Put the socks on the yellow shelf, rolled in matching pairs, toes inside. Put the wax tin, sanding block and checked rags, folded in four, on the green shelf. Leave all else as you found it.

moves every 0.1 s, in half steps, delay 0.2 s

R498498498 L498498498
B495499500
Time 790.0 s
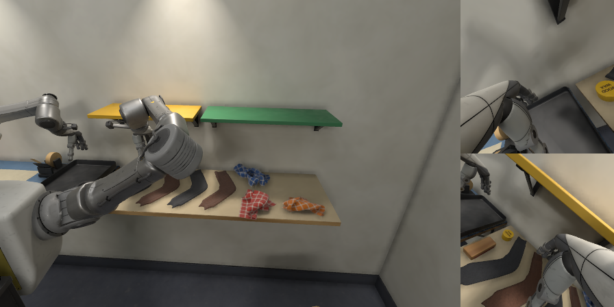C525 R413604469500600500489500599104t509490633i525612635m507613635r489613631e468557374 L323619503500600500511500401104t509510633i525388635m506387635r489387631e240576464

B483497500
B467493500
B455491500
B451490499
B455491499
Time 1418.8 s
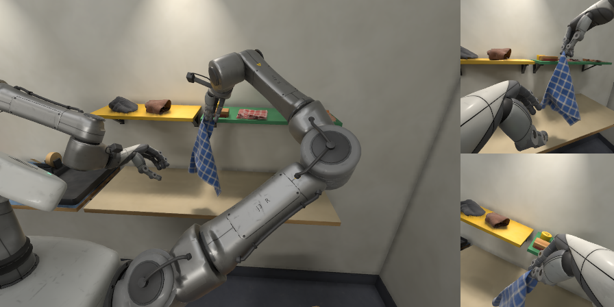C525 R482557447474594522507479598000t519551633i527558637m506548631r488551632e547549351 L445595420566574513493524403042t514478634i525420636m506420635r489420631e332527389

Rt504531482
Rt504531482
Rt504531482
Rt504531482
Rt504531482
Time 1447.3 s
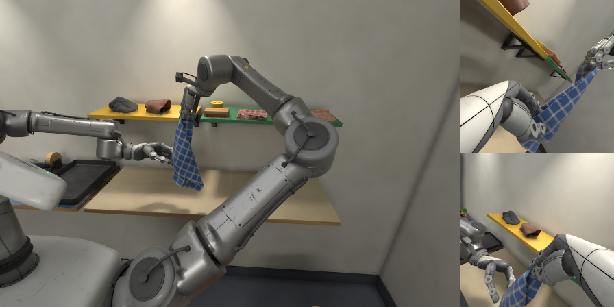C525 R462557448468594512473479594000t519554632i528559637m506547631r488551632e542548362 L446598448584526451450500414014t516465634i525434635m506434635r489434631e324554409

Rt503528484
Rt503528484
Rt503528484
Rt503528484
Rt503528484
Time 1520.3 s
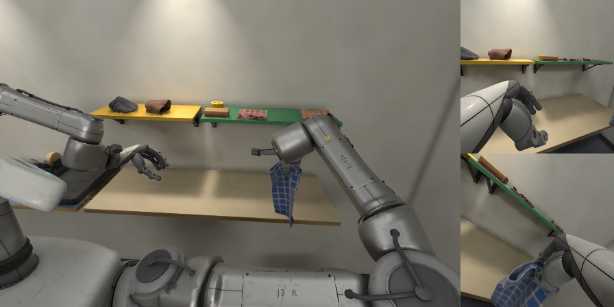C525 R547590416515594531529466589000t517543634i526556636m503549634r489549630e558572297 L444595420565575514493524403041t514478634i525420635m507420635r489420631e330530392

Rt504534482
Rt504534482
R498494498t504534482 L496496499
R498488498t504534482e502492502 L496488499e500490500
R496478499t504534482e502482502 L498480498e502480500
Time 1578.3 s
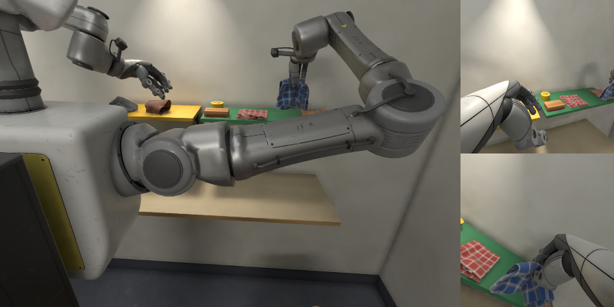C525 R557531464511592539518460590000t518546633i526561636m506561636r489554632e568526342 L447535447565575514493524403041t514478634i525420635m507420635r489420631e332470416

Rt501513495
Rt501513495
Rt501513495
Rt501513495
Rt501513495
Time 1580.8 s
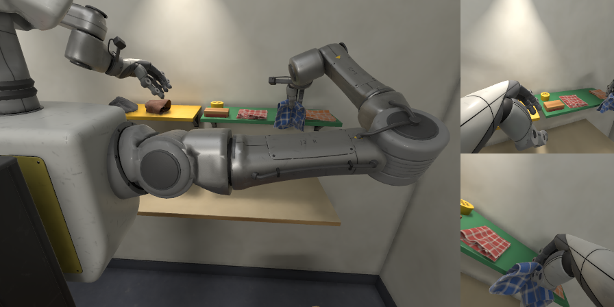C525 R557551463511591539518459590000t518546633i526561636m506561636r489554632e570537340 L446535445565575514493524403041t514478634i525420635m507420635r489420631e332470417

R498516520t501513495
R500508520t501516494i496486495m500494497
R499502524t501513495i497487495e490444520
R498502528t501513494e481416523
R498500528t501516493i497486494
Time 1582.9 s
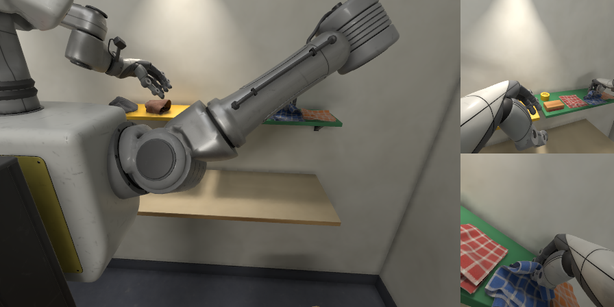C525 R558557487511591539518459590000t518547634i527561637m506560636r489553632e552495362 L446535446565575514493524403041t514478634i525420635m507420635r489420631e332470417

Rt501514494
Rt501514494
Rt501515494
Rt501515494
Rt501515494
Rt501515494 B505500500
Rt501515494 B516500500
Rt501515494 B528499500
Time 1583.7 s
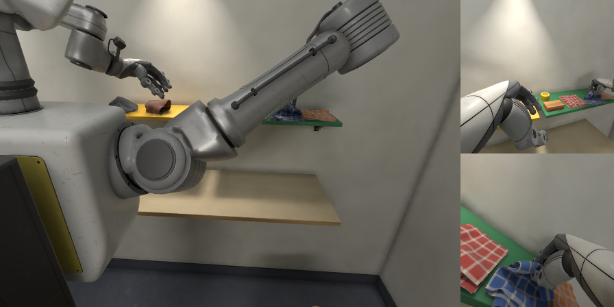C525 R558557487511591539518459590000t518546634i526560637m507559636r489552632e552495362 L446535446565575514493524403041t514478634i525420635m507420635r489420631e332470417

Rt501515494 B533499500
R498504508t501515494 B528500500
Rt501515494 B516500500
Rt501515494
Rt501515494
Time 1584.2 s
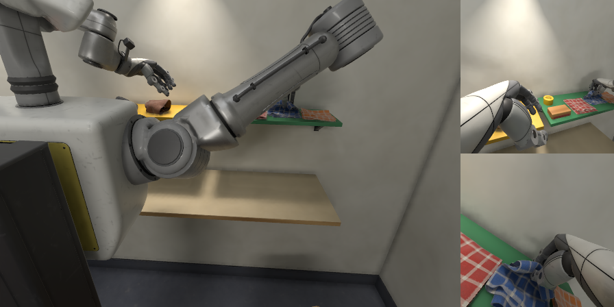C525 R559558501511592539518460590000t518546634i526560637m507559636r489552632e553495375 L448536460565575514493524403041t514478634i525420635m507420635r489420631e333471430

Rt501515494
Rt501515494
Rt501515494
Rt501515494
Rt501515494
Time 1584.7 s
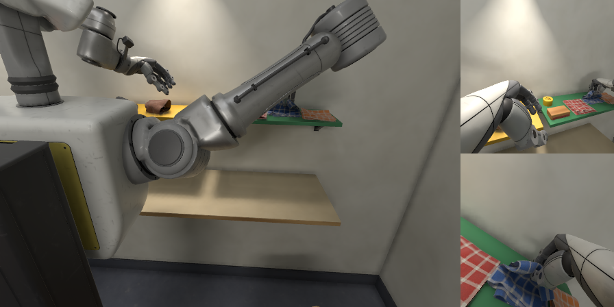C525 R559556499511591539518459590000t518546634i526560637m507559636r489552632e553495376 L447534458565575514493525403041t514478634i525420635m507420635r489420631e333470431

Rt501515494
Rt501515494
Rt501515494
Rt501515494
Rt501515494
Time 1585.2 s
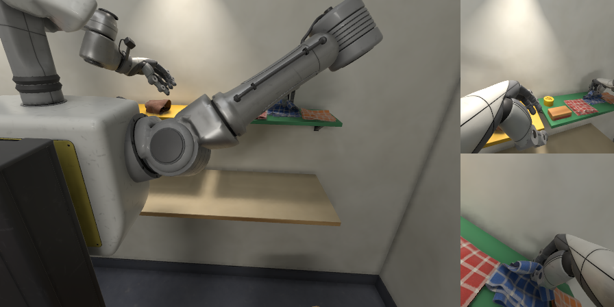C525 R559557500511591539518459590000t518546634i526560637m507559636r489552632e553495375 L448534458565575514493525403041t514478634i525420635m507420635r489420631e333470430

R496500499498500502500t501515494
R497498495494500501500t501515494
R499500496489502502500t501515494
R498502498487502503500t501515494
R500504502485500503500t501515494
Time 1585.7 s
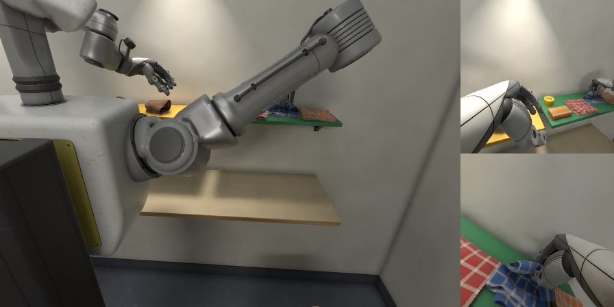C525 R559557500511593536518462591000t518546634i526560637m507559636r489552632e554496376 L447535459565575514493524403041t514478634i525420635m507420635r489420631e333470431

R500504502485500505500t501515494
R500504500485500505500t501515494
R498502500485500503500t501515494
R496502499485500503500t501515494e496508528
R496502499485500503500t501515494e501518525
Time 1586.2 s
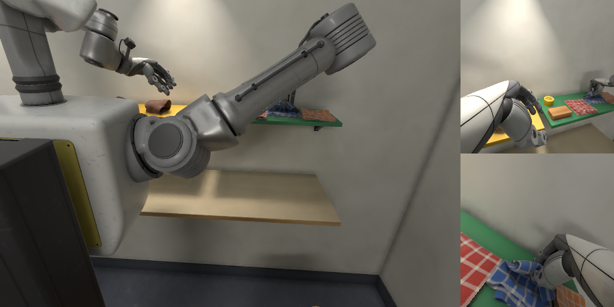C525 R560559500507597522520477595000t518546634i526560637m507559636r489552632e553497381 L447535459565575514493524403041t514478634i525420635m507420635r489420631e333470431

R498502500489502504500t501515494e506524520
R500500500493502503500t501515494
R500500498496500501500t501515494e502512511
Rt501515494e502510509
R497498495t501515494
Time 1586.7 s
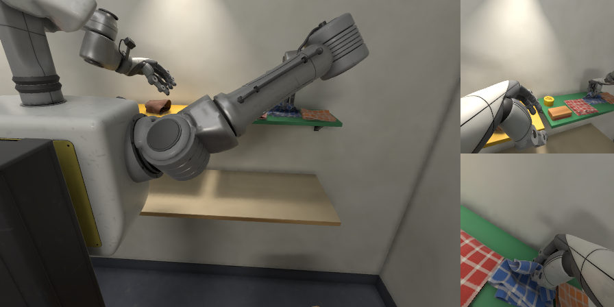C525 R560560501504599512521487597000t518546634i526560637m507560636r489552632e554501384 L448535459565575514493524403041t514478634i525420635m507420635r489420631e333470430

Rt501515494
Rt501515494
Rt501515494
Rt501515494
Rt501515494
Rt501515494
Rt501515494
Rt501515494
Rt501515494
Rm500501499r500505500
Rm500507500r500507500
Rm500507500r500507500
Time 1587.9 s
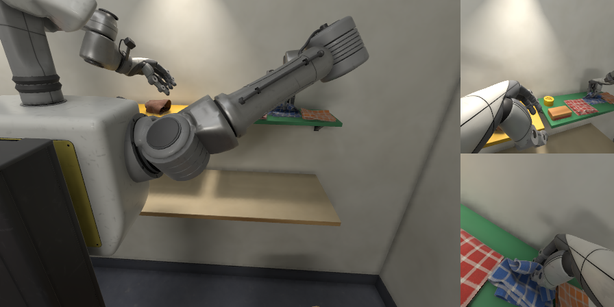C525 R560561501504599512521488597000t518546634i526560637m507560636r489552632e554502384 L447535459565575514493524403041t514478634i525420635m507420635r489420631e333470431

Rm500507499r500507500
Rm500508499r500507499
Rm500508500r500507499
Rm500507501r500507499
Rr500509500
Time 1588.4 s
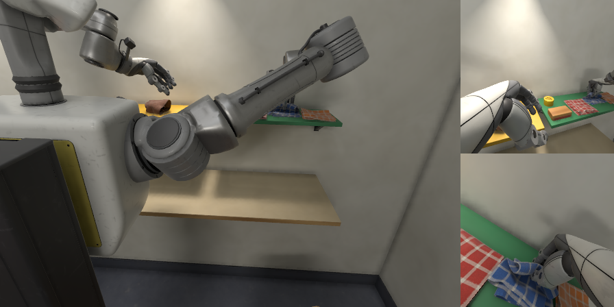C525 R560561501504599512521488597003t518547633i526561637m507571635r489563631e554502384 L447535459565575514493524403041t514478634i525420635m507420635r489420631e333470431

Rm500502500r500510501
Rr500509501
hold
Rr500503500
hold
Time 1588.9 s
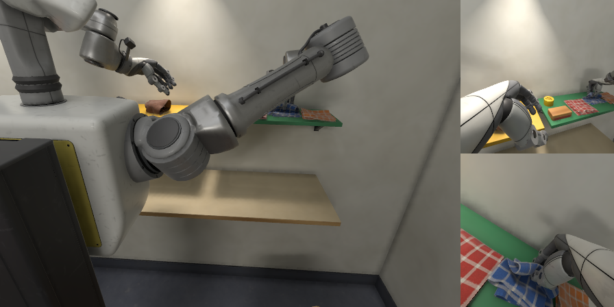C525 R560561501504599512521488597005t518547633i526560637m507576636r489576631e554502384 L447535459565575514493524403041t514478634i525420635m507420635r489420631e333470431

Rt501506498i498493498m500504500r500503500
Rt500500499i498507501m500510500r500512500
Rm500510500
Ri498507501m500510500
Ri499507500
Ri500507500
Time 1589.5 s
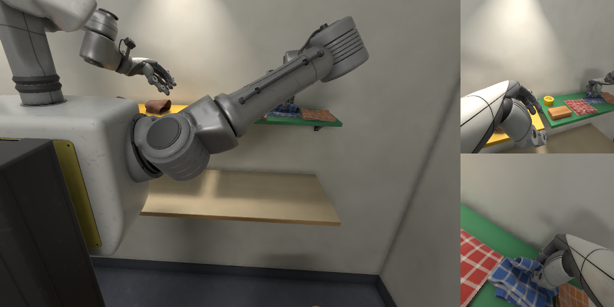C525 R560561501504599512521488597013t518547633i524566638m507586636r489589631e554502384 L447535459565575514493524403041t514478634i525420635m507420635r489420631e333470431

Ri500507500
Ri500507500
Ri500507500
Ri501507499
Ri501507499
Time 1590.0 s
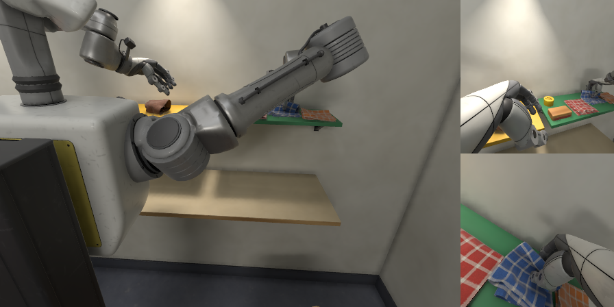C525 R560561501504599512521488597020t518546633i524576638m507590636r489590631e554502384 L447535459565575514493524403041t514478634i525420635m507420635r489420631e333470431

Ri501507499
Ri501507499
Ri500506499
hold
hold
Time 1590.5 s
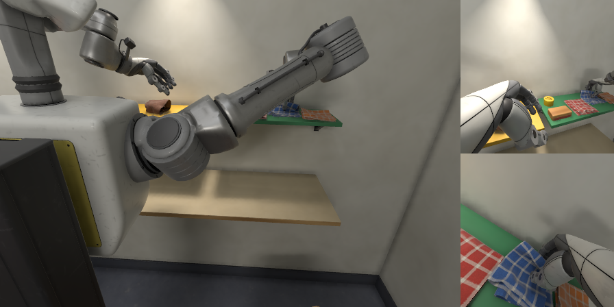C525 R560561501504599512521488597026t518546633i525587636m507590636r489590631e554502384 L447535459565575514493524403041t514478634i525420635m507420635r489420631e333470431

hold
R496490499
R496484501502500498500
R496478501504500499500
R498476502506500499500
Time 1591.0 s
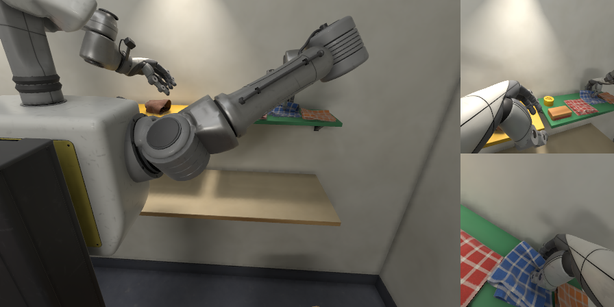C525 R560559501505599512521487597027t518546633i525590636m507590636r489590631e554501384 L448535459565575514493524403041t514478634i525420635m507420635r489420631e333470431

R498472502509500498500
R498472500507502497500
R496474497506502499500
R496474497506500499500
R497472493507500497500
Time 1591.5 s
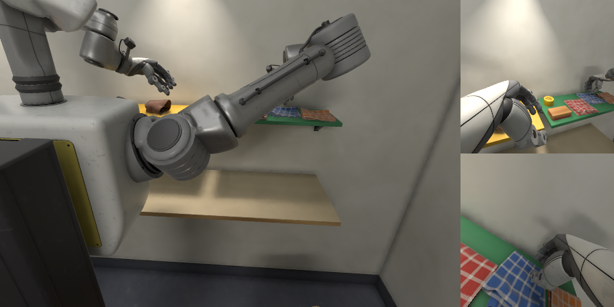C525 R560553502506598518521481596027t518546633i524590636m507590636r489590631e554501382 L447535459565575514493524403041t514478634i525420635m507420635r489420631e333470431

R496472491509500498500
R496472491509500498500
R496474491506500499500
R498478491504500499500
R497484493504500499500
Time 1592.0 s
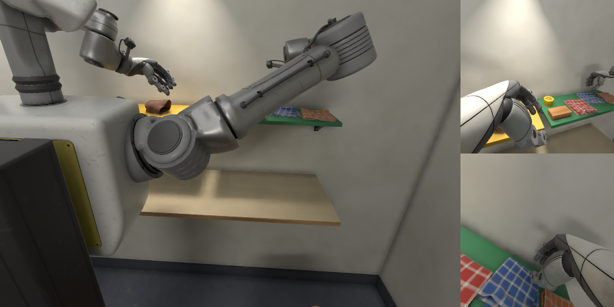C525 R560547501507597524521475594027t518546633i524590636m507590636r489590631e556500379 L447535459565575514493524403041t514478634i525420635m507420635r489420631e333470431

R497490495
hold
hold
R490496488502500498500
R484496478504500499500
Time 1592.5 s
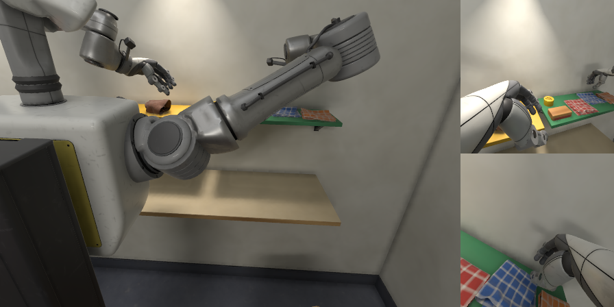C525 R560545501508596527521472594027t518546633i524590636m507590636r489590631e556500377 L447535459565575514493524403041t514478634i525420635m507420635r489420631e333470431

R478496467506500499500
R475498462507500497500
R472498457507500497500
R469498455509500498500
R469498455509500498500
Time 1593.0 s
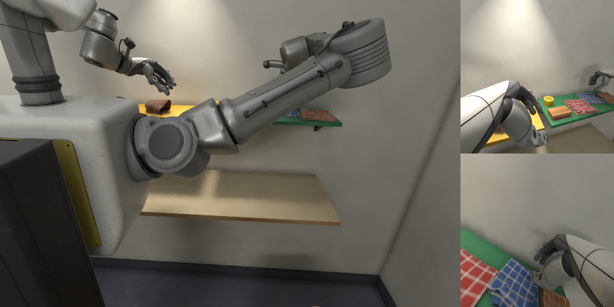C525 R555544493509594532520467592027t518546633i524590636m507590636r489590631e560504368 L447535459565575514493524403041t514478634i525420635m507420635r489420631e333470431

R469498455509498498500
R468498458509498498500
R469500461511500498500
R469502465511500498500
R469506465511498498500
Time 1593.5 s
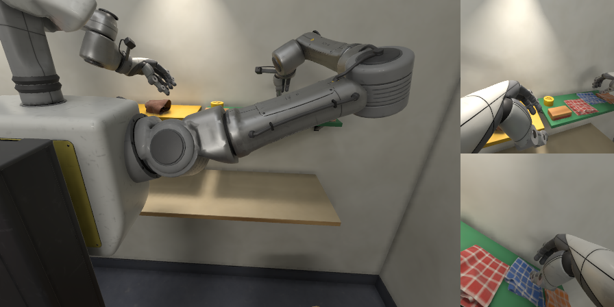C525 R548544483511590541519457588027t518546633i524590636m507590636r489590631e566516357 L447535459565575514493524403041t514478634i525420635m507420635r489420631e333470431

R469512465511498498500
R469518465513496499500e508538471
R468522467515496499500e506538473
R470524469515496499500e508546473
R472522476513496499500e507542479
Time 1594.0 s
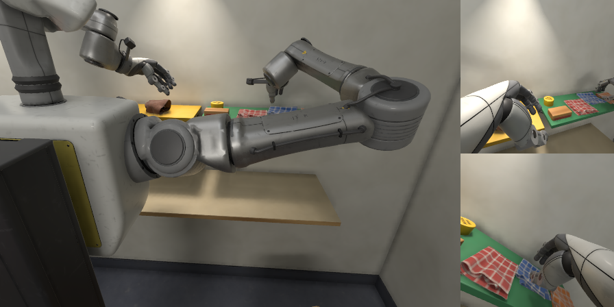C525 R540548474511585552517447583027t518546633i524590636m507590636r489590631e569529349 L447535459565575514493524403041t514478634i525420635m507420635r489420631e333470431

R475524481511496498500e503532484
R480524488511498498500
R485520493509500498500
R488522498506500499500
R490522500506500499500
